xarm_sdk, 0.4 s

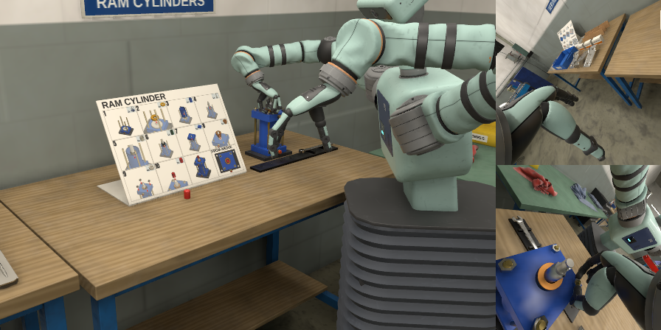R 420 -424 156, 1 0 -100, -88 48 0, 4, tips 9 28 90, 16 50 92, 6 38 53. L 328 435 309, 0 0 -100, -94 -35 0, 81, tips 13 10 103, 18 -89 104, 3 -90 105. Base. Camera 346 1295 576, 8 -94 -33, -100 -9 1
right.set_servo_cartesian([419.6, -424.0, 155.9, -179.8, 0.3, -118.9])
right.set_gripper_position(37)
right.move_thumb(9.1, 27.8, 90.0)
right.move_index(16.1, 49.7, 92.0)
right.move_middle(5.7, 38.1, 52.6)
left.set_servo_cartesian([327.6, 435.4, 308.8, -179.8, 0.1, -69.7])
left.set_gripper_position(850)
left.move_thumb(12.7, 10.3, 103.3)
left.move_index(17.8, -89.0, 104.3)
left.move_middle(3.4, -89.5, 105.2)
base.move(0.0, 0.0, 0.0)

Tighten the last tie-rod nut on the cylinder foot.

right.set_servo_cartesian([421.8, -422.5, 156.2, -179.8, 0.3, -118.9])
right.set_gripper_position(52)
right.move_thumb(9.0, 26.3, 90.1)
right.move_index(16.0, 51.3, 92.1)
right.move_middle(5.7, 38.1, 52.5)
left.set_servo_cartesian([328.5, 435.9, 308.4, -179.8, 0.1, -69.7])
base.move(0.0, -0.1, 0.0)
